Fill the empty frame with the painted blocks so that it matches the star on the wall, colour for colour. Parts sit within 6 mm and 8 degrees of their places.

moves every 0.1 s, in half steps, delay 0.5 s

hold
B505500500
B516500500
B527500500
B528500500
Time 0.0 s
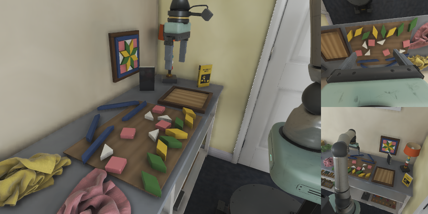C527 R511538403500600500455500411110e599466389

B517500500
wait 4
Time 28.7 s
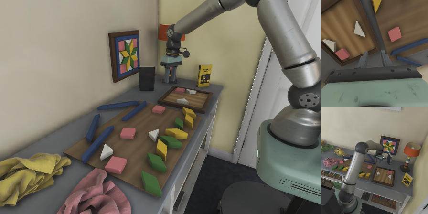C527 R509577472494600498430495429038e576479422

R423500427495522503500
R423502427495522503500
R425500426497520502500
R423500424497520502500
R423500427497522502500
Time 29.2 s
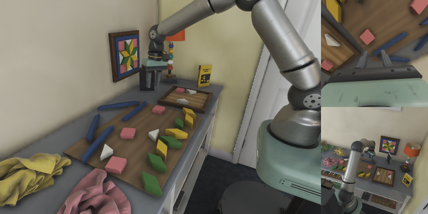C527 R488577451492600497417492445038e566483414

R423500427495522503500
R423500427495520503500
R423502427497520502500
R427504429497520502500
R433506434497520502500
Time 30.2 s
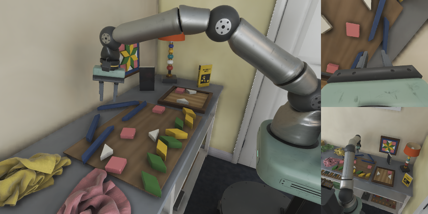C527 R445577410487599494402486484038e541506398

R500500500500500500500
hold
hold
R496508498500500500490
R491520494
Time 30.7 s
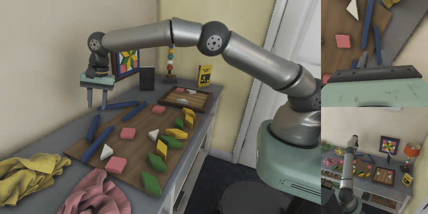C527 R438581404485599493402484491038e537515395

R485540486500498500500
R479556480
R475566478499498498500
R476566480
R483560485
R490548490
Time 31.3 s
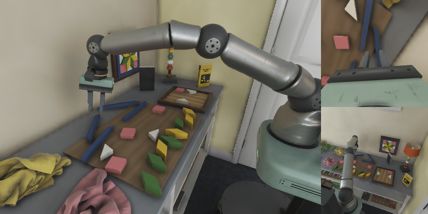C527 R437584403485599493402484491028e536517395

R495534496
R496520498
R500510500500498500500
hold
hold
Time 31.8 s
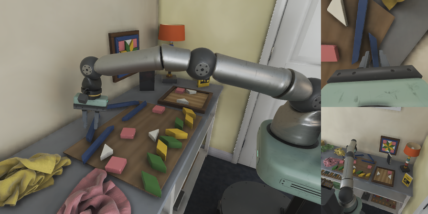C527 R432601398486599493402485489028e530533394

hold
R500500500500500500483
hold
hold
hold
hold
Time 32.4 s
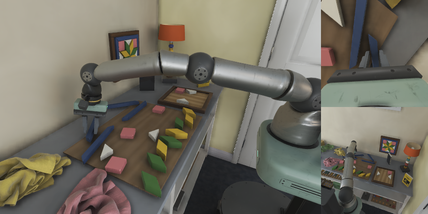C527 R431605397486599492402485489028e529537394

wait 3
R501484502
R506466505
R526448523500494500500
R546442541500488500500
R566454557501486502500
R576474564500484500500
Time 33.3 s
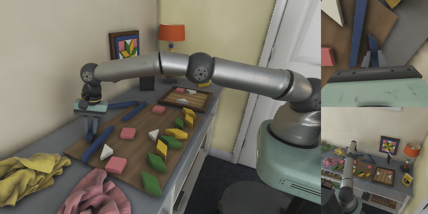C527 R431605397486599492402485489020e529537394

R580486571500482500500
R580496571500482500500
R581498568500482500500
R582500570500482500500
R582500570500480500500
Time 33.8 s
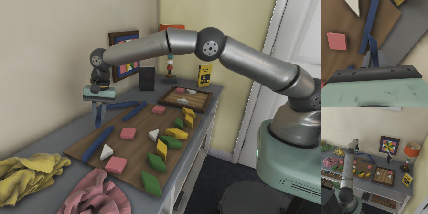C527 R441593405486599492403484481020e536516397

R579500569500482500500
R579498569500482500500
R579500569500482500500
R580500571500482500500
R580500571500482500500
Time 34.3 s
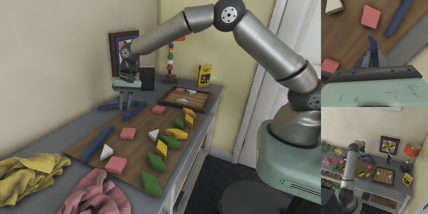C527 R463592425486598489408483465020e550497408

R580498571501482502500
R579500569499482503500
R579500569498482501500
R579500569500482500500
R580498571501482502500
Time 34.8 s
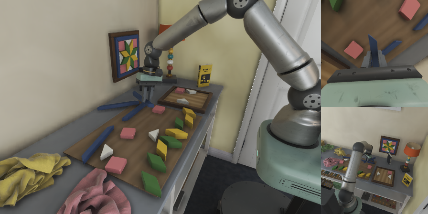C527 R485592444488598487416483449020e563488419

R580500571499482503500
R579500569498482501500
R579500569500482500500
R580500571501482502500
R579500569499482503500
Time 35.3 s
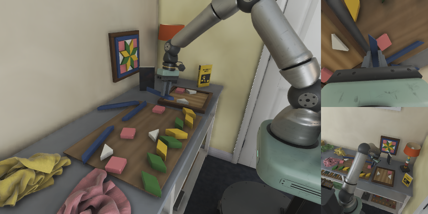C527 R508592464489598484426481435020e575483429

R579500569499482503500
R580502571499482503500
R580502571499482503500
R578506568499482503500
R572514562501484502500
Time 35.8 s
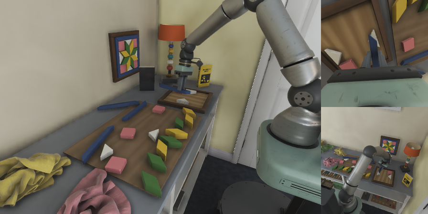C527 R530592483490598482439479423020e586483438

R561522553501488502500
R536526531500492500500
R514526513
R501518502
R500508500
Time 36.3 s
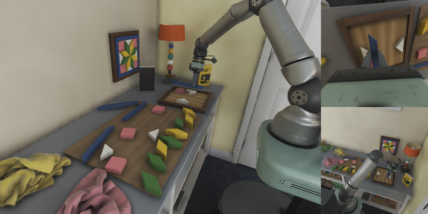C527 R552592502490597479455477414020e596486448

hold
hold
hold
R500502500
R500504500499500503500
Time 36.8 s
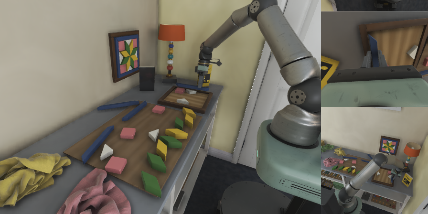C527 R561598510491597478460477411020e598491455

R500508500
R500510500
R499510498
R499508496
R499510496
R499510498
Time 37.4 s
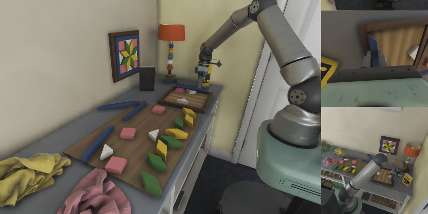C527 R561599510490597478461476411020e599491455

R500508500
R501506502
R501504504
R499504503
hold
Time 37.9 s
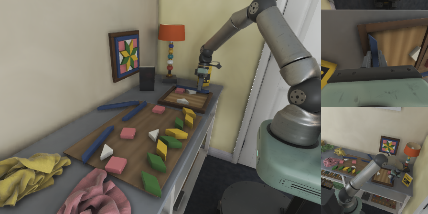C527 R561602509490597478460476411020e598492456

hold
hold
R500500500500500500510
R500500500500500500506
hold
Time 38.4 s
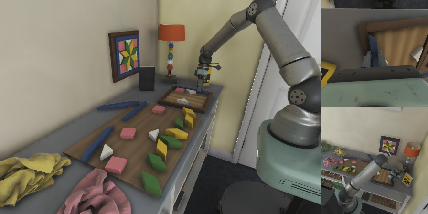C527 R561604510490597478461476411020e598493457

hold
R500492500
R500476500
R495450496500498500500
R487424495502496499500
R471412486503494501500
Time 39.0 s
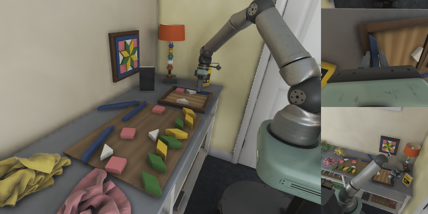C527 R561604510490597478461476411026e598493457

R451414475503490501500
R431430467504486499500
R418452462507484500500
R410472458507480500500
R406488455507480500500
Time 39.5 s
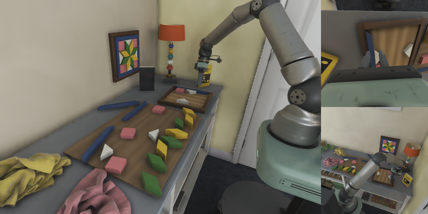C527 R559591509491597479462477410026e599489452

R403498455507480500500
R403500455508480502500
R404502457508480502500
R405500454507480500500
R403500455508480497500
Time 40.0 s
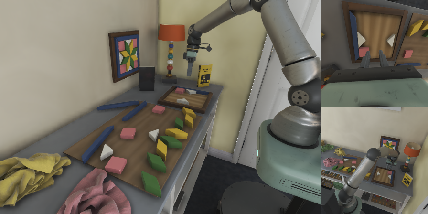C527 R537576499494598484477483404026e593483443

R403500455509478499500
R404502457507478500500
R404500457507480500500
R403502455506480498500
R405500454506480498500
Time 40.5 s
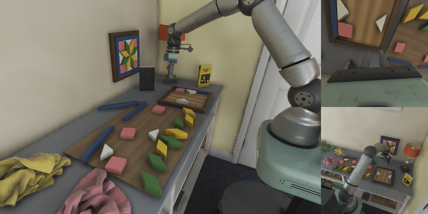C527 R511576486496599490495490401026e580486438

R406502455508480497500
R403502455508480497500
R410504458506480498500
R423504466504484499500
R437506473504488499500
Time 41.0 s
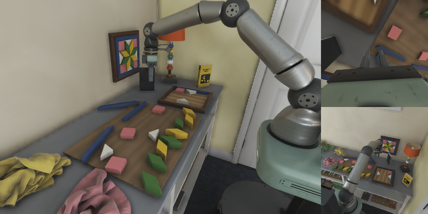C527 R484576474500600496516496401026e564496434

R461516483503492498500
R484518491502496499500
R496512501
R498506501
hold
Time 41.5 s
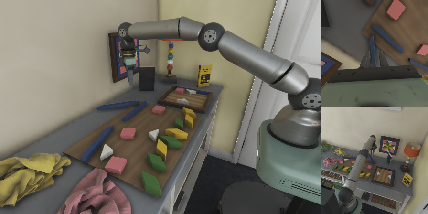C527 R460577462502600502532501405026e545517428

hold
R500502500500500500506
R501510502
R501522504
R502542511498502501500
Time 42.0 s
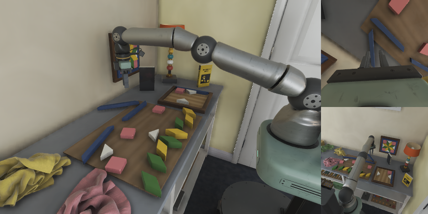C527 R457581461503600503535502406026e539528426

R502560513497504499500
R504568517497506499500
R503572515
R504562512500502500500
R502552506500502500500
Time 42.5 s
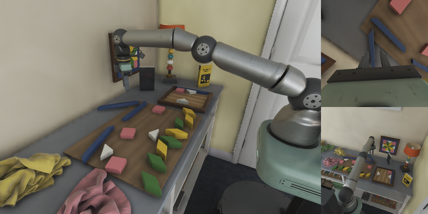C527 R457584461503600503535502406032e539528426

R501534504
R498520501
R499508498
hold
hold
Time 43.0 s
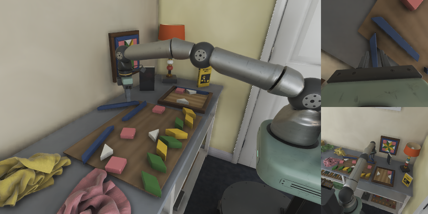C527 R458602465503600501532500405032e539534429

hold
R500500500500500500482
hold
hold
hold
hold
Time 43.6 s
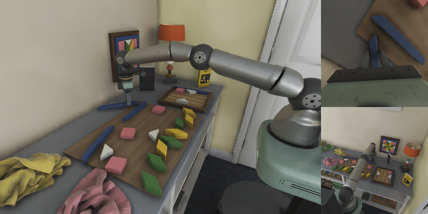C527 R458606465503600501531500405032e539536430

R500500500500500500493
R500500500500500500504
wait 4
R501486502
R507470500500502500500
R529452500500508500500
R555442499500514500500
R578450500501520502500
R593470497501522502500
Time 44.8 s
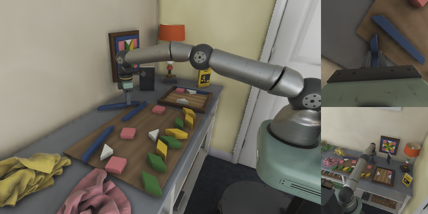C527 R458606465503600501531500405019e539536430

R601486498502524499500
R603492497502526499500
R603498497500526500500
R603500497500524500500
R603500497501524502500
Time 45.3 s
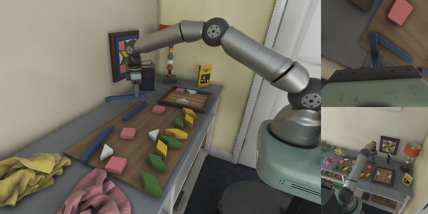C527 R471594465502600502519502402019e548513430

R603500497501526502500
R601500498500526500500
R601502498502524499500
R601502498503524501500
R598506498501526502500
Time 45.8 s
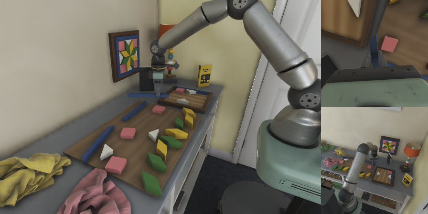C527 R500592465502600503495503400019e566489427

R589514499500524500500
R572520499500518500500
R543524499500510500500
R514522500
R500516500
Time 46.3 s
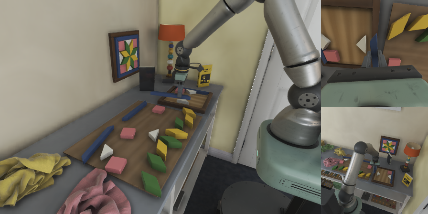C527 R528593464501600504471505404019e581476421

R500508500
hold
hold
hold
R498500501503500501500
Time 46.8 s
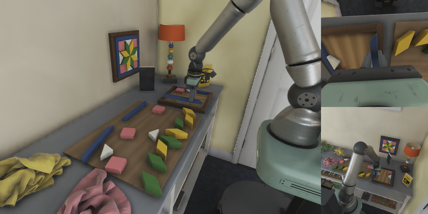C527 R541598464502600504460504408019e586473421

R500504500504500499500
R499508498
R500510500
R501510502
R502510503
R501510502
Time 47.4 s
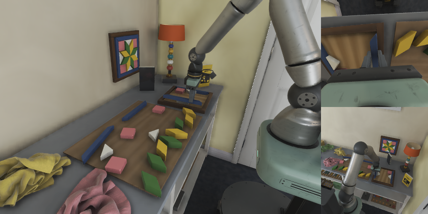C527 R541599464501600505460505408019e586474421

R501510502
R500510500
R499510498
R498508497
R499506498
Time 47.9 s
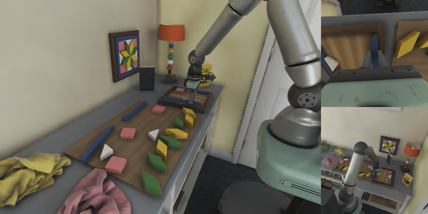C527 R541602464502600506460506408019e584475421

hold
hold
R500500500
hold
hold
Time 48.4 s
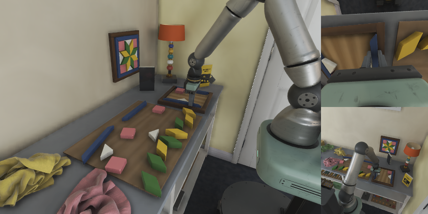C527 R541605464502600506460506408019e583476422

hold
R500500500500500500510
R500500500500500500504
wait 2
R500494500
R499480498
R490468482
R469460456500498500500
R451464429500496500500
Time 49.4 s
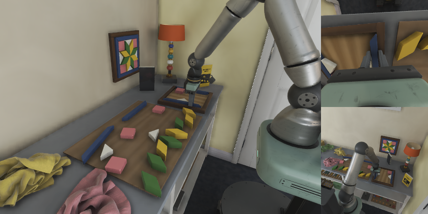C527 R541605464502600506460506408023e583476423

R442476416498494501500
R439490411497494499500
R436496411497496499500
R436500408498496501500
R438500409498494501500
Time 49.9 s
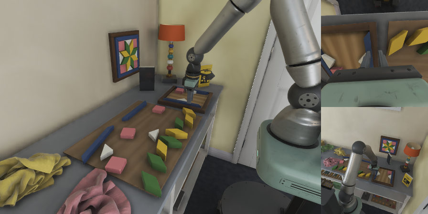C527 R536597457501600506461506408023e585473418

R438500409497494499500
R438500409497494499500
R436500411498496501500
R438502409498496501500
R438500409498494501500
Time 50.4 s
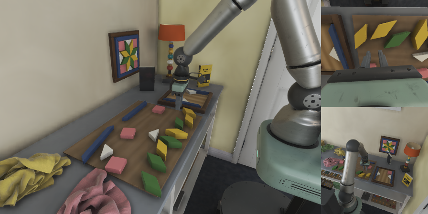C527 R519595432501600505466505406023e580472408

R438500409498494501500
R436500411498494501500
R438500409
R438500409498496501500
R438500409498494501500
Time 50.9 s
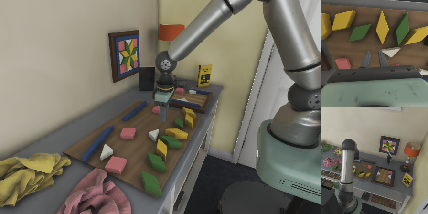C527 R502595407501600503470503405023e570476400

R437502412498494501500
R438502409498496501500
R440502413498496501500
R444504419498494501500
R455510434
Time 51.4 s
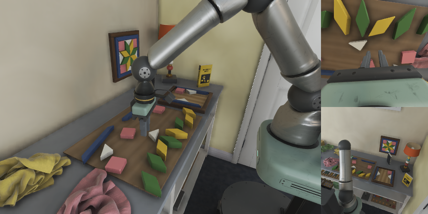C527 R484595382501600502475502403023e559484390

R474518462498498501500
R488518486
R496512498
hold
hold
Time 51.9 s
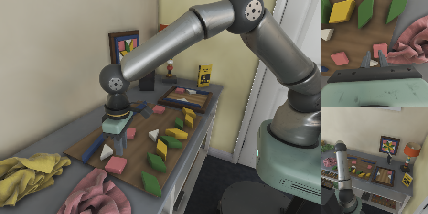C527 R468596359500600501480501402023e548497380

R500500500
hold
hold
R500502500500500500540
R501506502500502500500
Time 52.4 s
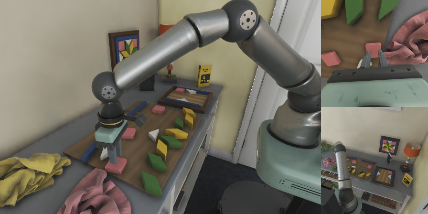C527 R466599355500600500480500402023e545502377

R501512502
R501516502498504501500
R501518502
R501520502
R500518500
R500514500
R500508500
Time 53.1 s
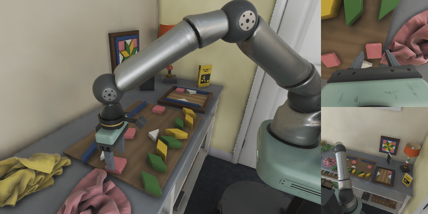C527 R466601356500600500479500402063e544502377

R500506500
hold
hold
hold
R500500500500500500482
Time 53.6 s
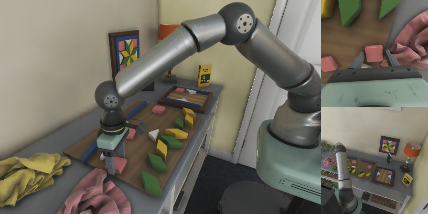C527 R466605356499600500478500402063e543504377

hold
hold
hold
R501492502
R502476503500500500494
R512462518500506500500
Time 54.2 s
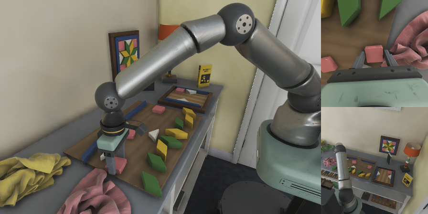C527 R466606356499600500478500402051e543504377

R528452544500516500500
R544456567500524500500
R553470580501528497500
R556486585501530497500
R557494590500532500500
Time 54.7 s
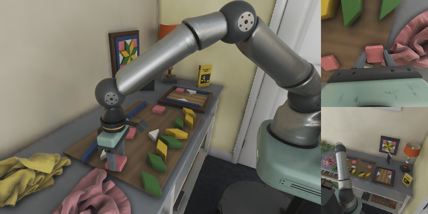C527 R466602357499600500477500403050e544503377

R557498590500532500500
R557498587500530500500
R557500587502530499500
R557500587501532497500
R559500588499532498500
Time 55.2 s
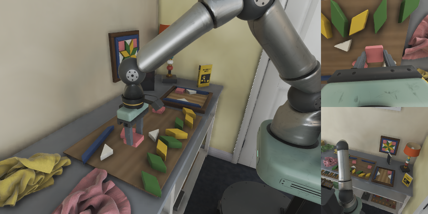C527 R480594377500600500454500411050e555489385

R559498588500530500500
R556500588500530500500
R556500588500532500500
R559500588502532499500
R557500587502530499500
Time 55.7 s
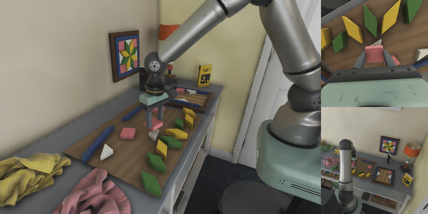C527 R495594401500600500429500429050e565480393

R557500587500530500500
R557500587500530500500
R557500587500530500500
R556498588502532499500
R557498590502532499500
